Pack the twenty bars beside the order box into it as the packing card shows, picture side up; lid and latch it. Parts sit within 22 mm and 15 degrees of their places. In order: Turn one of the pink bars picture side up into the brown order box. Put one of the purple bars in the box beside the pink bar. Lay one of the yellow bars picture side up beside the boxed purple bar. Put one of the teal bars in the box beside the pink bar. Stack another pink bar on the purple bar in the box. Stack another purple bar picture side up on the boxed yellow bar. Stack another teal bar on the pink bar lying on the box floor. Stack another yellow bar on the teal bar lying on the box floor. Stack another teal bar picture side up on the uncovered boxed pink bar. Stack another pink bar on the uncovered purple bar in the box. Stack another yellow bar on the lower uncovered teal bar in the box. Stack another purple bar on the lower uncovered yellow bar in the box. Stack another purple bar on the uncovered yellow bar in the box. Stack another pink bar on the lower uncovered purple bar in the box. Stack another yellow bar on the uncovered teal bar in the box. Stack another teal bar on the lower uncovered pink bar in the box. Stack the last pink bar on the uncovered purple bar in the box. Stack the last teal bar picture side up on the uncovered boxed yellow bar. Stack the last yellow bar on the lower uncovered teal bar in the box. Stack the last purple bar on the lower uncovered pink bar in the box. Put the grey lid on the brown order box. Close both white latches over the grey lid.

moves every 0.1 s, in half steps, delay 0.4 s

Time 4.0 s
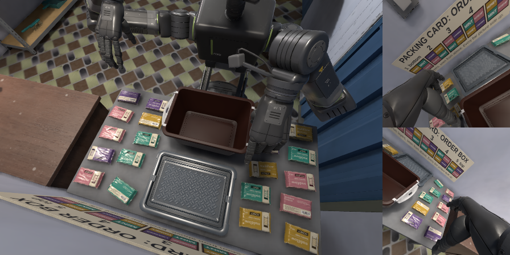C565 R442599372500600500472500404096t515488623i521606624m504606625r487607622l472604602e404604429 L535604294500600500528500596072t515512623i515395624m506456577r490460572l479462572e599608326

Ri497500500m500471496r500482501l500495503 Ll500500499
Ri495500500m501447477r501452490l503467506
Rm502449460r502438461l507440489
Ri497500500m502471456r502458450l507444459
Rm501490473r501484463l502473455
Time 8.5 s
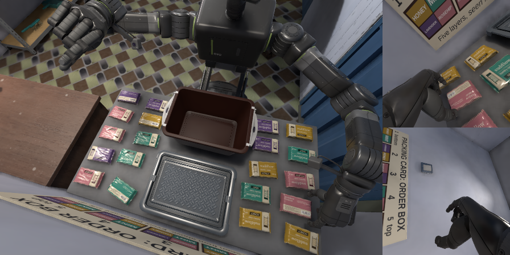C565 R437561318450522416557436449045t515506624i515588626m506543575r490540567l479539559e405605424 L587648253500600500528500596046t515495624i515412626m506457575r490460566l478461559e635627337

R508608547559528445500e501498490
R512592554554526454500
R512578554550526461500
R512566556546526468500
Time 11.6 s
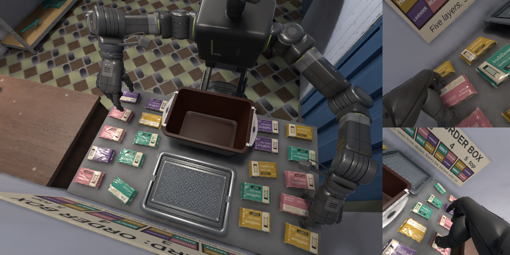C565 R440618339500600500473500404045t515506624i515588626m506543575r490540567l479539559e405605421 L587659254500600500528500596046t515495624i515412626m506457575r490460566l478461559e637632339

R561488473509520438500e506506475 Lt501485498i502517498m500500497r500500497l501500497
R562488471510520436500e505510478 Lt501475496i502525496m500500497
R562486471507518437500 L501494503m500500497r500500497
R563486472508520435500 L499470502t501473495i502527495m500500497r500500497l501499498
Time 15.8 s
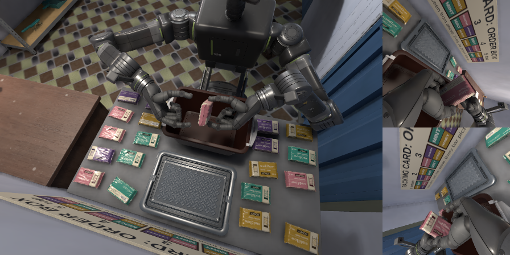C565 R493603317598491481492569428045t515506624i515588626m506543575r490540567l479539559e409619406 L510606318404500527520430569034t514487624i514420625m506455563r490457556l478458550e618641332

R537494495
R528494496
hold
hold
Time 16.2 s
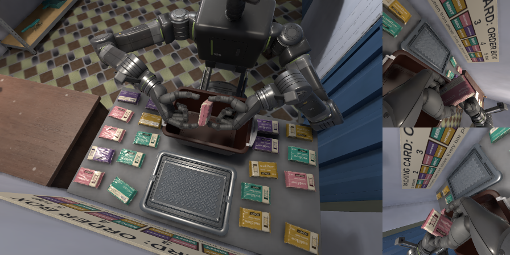C565 R499603316597489480493569428045t515506624i515588626m506543575r490540567l479539559e410618403 L510606318404500527520430569034t514487624i514420625m506455563r490457556l478458550e618641332

hold
hold
R501498503
Rt500507500i500495500
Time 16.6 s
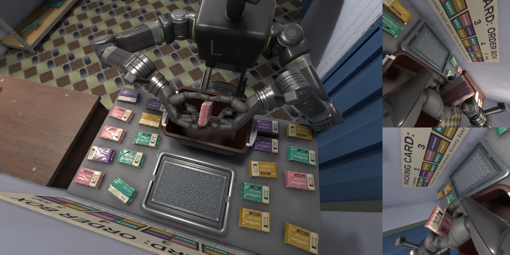C565 R505602314597489480493569428045t515506624i515588626m506543575r490540567l479539559e412617399 L510606318404500527520430569034t514487624i514420625m506455563r490457556l478458550e618641332

Rt500512500i500489500
Rt500512500i500489500
Rt500502500i500499500m500500499r500500499
Rt500511499i501491499m500500497r500500498l500500499
R502498501t501521497i502481497r500500497l500500497
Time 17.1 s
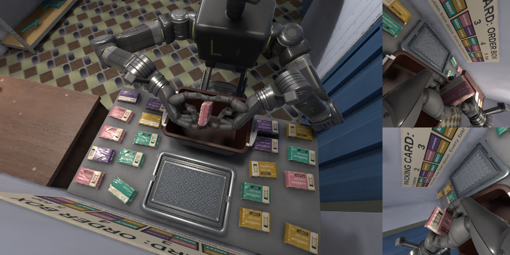C565 R504602315597489480493568427040t515509624i515585626m506543575r490540567l479539559e412617399 L510606318404500527520430569034t514486624i514420625m506455563r490457556l478458550e618641332

Rt501526496i502477496m500500497r500500497
Rt502525496m500500497r500500497l501500497
Rt502529495i503474495m500500497r500500497
Rm500500497r500500497l501501498
Rm500500497r500500497l500500498
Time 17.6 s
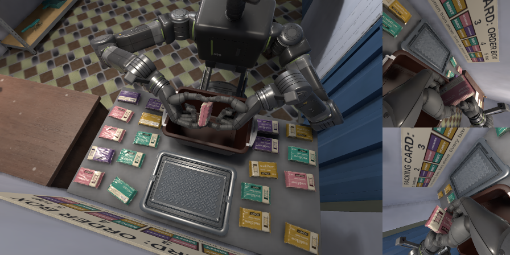C565 R505602315597489480493568427035t515512624i515581625m506543572r490540565l479539558e412617399 L510606318404500527520430569034t514486624i514419625m506455563r490457556l478458550e618641332

Lt500480497i503521497
Rm500500497r500501497l500500498 L503498503t500493500i501507500
Lt500501500i500499500
Rt502528494m500500497l500501499 Lt500502500
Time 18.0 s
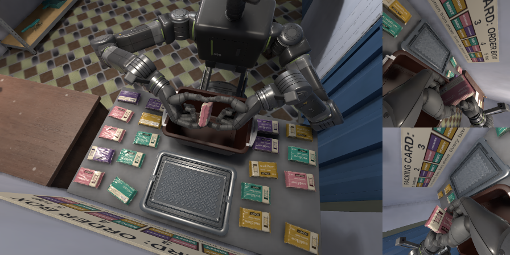C565 R505602314597489480493569428034t515513625i516580625m506544569r490540561l479539555e412617399 L510606318404500527520430569034t514486624i514419625m506455563r490457556l478458550e618641332

Rm500501498r499501499l500501499 L506498500t500502500i500499500
L525498495t500503500
L547498490499500497500t500507500i500496500m500500502r500501501l500501501
Rr500501499l500501499 L567500486492506487500t500507500i500494500m500501506r500500503l501503503
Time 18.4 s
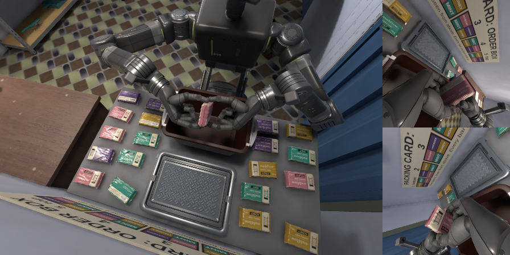C565 R505602314597489480493569428034t515513625i516580625m506544565r490541558l479540552e412617399 L510606318404500527520430569035t514486625i514417626m506455563r490457556l478458550e618641332

R503496503499500502500 L574500484483514474500i501497500r500501504l500501504
R502496507499496508500 L572500485474520462500t501502500m500500506r500503504l500501503
R501494511499490516500 L560502490468524454500m500500506r500502505l501501505
R498492514499484529500 L554504494466526449500r500500504l501501504
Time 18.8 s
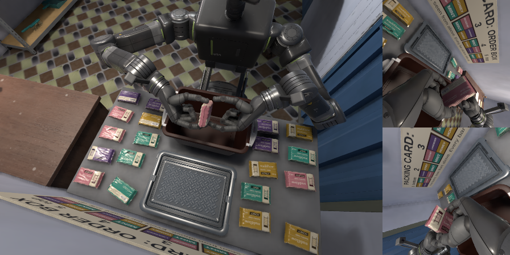C565 R504602314597489480493569428034t515514624i516581626m506545563r490541557l478541551e412617399 L515606317404500527519431569041t514490625i514415626m506455563r490457556l478458551e622642334

R498492518499480542500 L550504495466524447500r500499503l501500504
R499490523499474550500t504527495r500501500 L552502495466524447500r500500502
R500490525499472554500e526444472 L552504495466526449500m500500501
R502492526499470556500e532438470 L551512497466526449500r500501501e508446502
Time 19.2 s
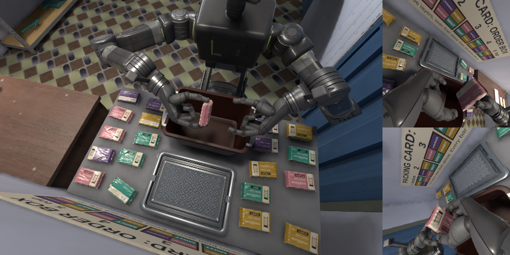C565 R505602315598495483491568427034t515514624i516581626m506545563r490542556l478542551e412616399 L529608314411528536513439578047t515495625i515411626m506456571r490460562l478461555e629634335

R504490528500470559500 L553524498466526449500e522446511
R504492527500472559500 L559542498468524450500r500500501e537454522
R504494527499472556500 L564562497468524450500e537482522
R504502528499470556500 L564578497469524452500e542502526
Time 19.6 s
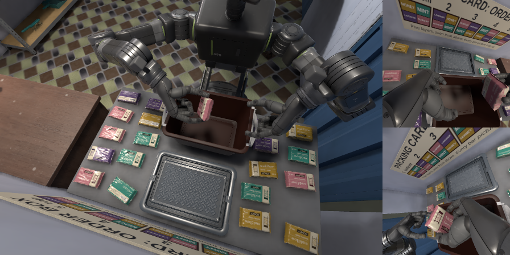C565 R504602320596526499482563425034t515514624i516581626m506545563r490543556l478542551e416608394 L540610313435565539508455589046t515495625i515411626m506456574r490459565l479461559e628623333

R503514530501470557500 L559590498473522458500e542522526
R504528533500470559500 L556596497475518465500e540534527
R505540537499472556500 L549596499480514471500e539534529
R504550539498474552500 L531584501486510479500
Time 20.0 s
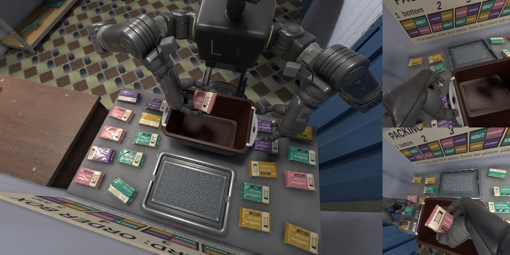C565 R504603325580559515475555421034t516514624i516581626m506545563r490543556l478542551e424594388 L551618311465588531511471595046t515495625i515411626m506456574r490460566l479461559e634614337

R505550537497476547500 L514562502493506489500
R503544530499482537500 L503536503497502497500
R500530519500488525500
R499514510500494513500
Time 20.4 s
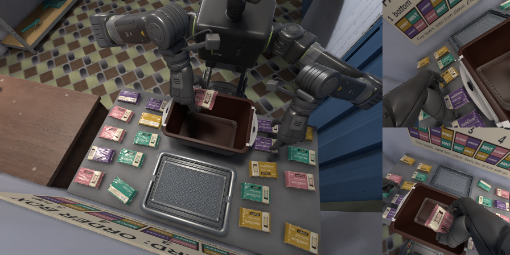C565 R503609332540586530472543414034t516514624i516581626m506545563r490543556l478542551e432586384 L566640310497599515519485597046t515495625i515411626m506456574r490460566l479461559e643620343

hold
hold
hold
hold
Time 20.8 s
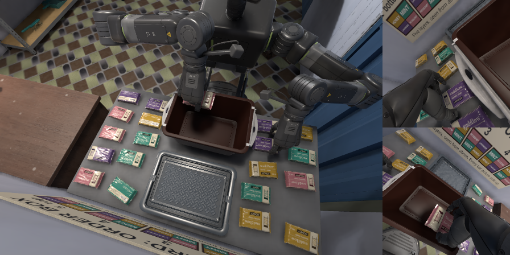C565 R503619338511594533473535410034t516514624i516581626m506545563r490543556l478542551e436583382 L569649310502599512521488597046t515495625i515411626m506456574r490460566l479461559e646623345

hold
L497496503
R497496503
hold
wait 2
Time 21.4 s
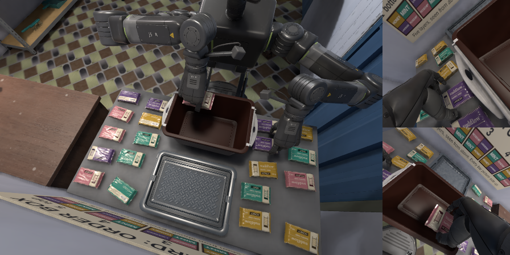C565 R503619338509594533474534410034t516514624i516581626m506545563r490543556l478542551e437583382 L568649310502599512521488597046t515495625i515411626m506456574r490460566l479461559e646623345

R499518504501498503500
R499542504 L499500502
R499572502501498504500 L497512501
R497588501501498504500 L497526503
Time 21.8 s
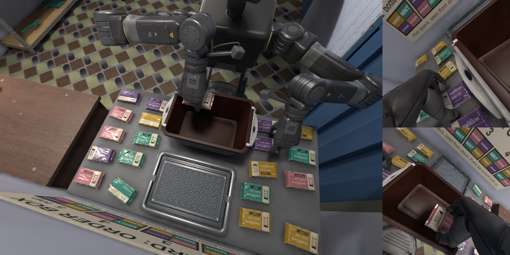C565 R503619339510594533474534410034t516514624i516581626m506545563r490543556l478542551e436583382 L568649310502599512521488597046t515495625i515411626m506456574r490460566l479461559e645623345

R497600501e490544486 L497536503
R497600503e488542490 L499538504500498500500
R499592504 L499536504
R499576504 L499526504
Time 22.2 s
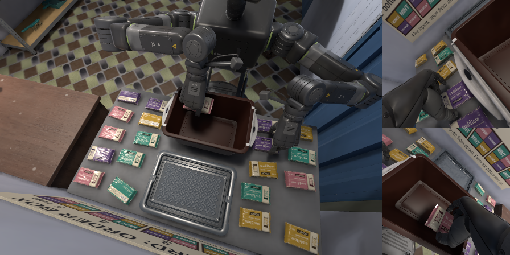C565 R503628339507594534474534410034t516514624i516581626m506545563r490543556l478542551e436587380 L568650310502599512521488597046t515495625i515411626m506456574r490460566l479461559e646623345

R499558502 L499516504
R499540502
R499520502
hold
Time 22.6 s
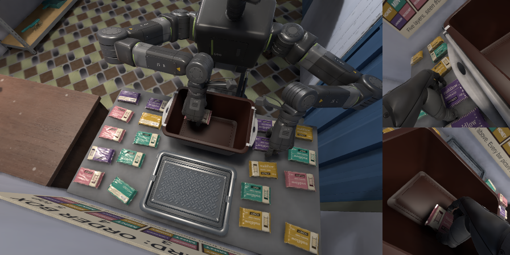C565 R503650339506594534474534410034t516514624i516581626m506545563r490543556l478542551e433595378 L568658310502599512520488597046t515495625i515411626m506456574r490460566l479461559e647626346

hold
hold
Rt501514498i501487498 Lt500496500i500505500
R499500502t500501500i500500501 L499500502t500490500i500511500
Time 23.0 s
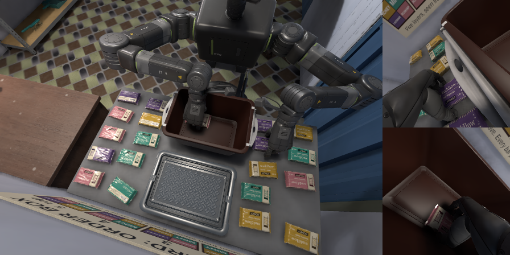C565 R503657339506594533474534410035t517513625i516580625m506545563r490543556l478542551e433600377 L568659310502599512520488597046t515495625i515411625m506456574r490460566l479461559e647627346

Rt500499500i500501500 L499502502t500489500i500512500
R499494502i500503500 L499502502t500490500i500510500
R499478502t500500499i500504500 Lt500498500i501504500
R499454502t500499500 L501500503t501488499i502514499m500500497r500500498l500500498
R499424502m500499502r500499502l500499501e505460510 L503480503t502478496i503523496r500500497
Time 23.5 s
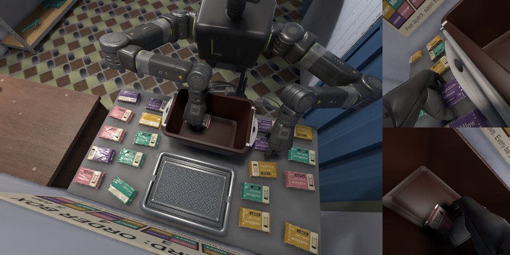C565 R503657339506594533474534409036t517512625i516580625m506545563r490543556l478542551e433600377 L568660310502599512520488597043t515493625i515413625m506456574r490460566l479461559e647627346

R499400504t499499500m500499506l500499503e508446515 L506452502t501475496i502526495m500500497r500500497l501500497
R494386505t499501500i500499500r500498506l501498506 L509418497t501474495i502528494m500500497r500500497
R486388506497500501500t499501500m500500506r500499504 L513396498m500500497r500500497l501499498
R458406506491500501500t499501500i499500500m500500505l500500502 L515390499m500500497r500500497l500500498
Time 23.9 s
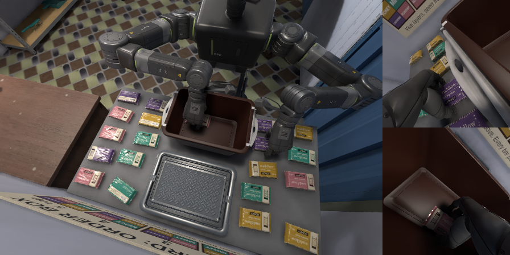C565 R503653339506594534474534410039t517510624i516584626m506545563r490543556l478542551e433599377 L568660310502599511520488597036t515488625i515419626m506456574r490460566l479461559e647627347

R429424507485500501500m500500504r500500502l500500502 L513390498t502474495m500500497r500500497l500500498
R405448510480500504500m500500503l501499502 L499392504503502499500e476444482
R394466510477500505500r500500502l501499503 L481394513505502497500m500500497r500499497l500499498e470422482
R389478511475500505500r500500502 L454416527508502496500e461408483
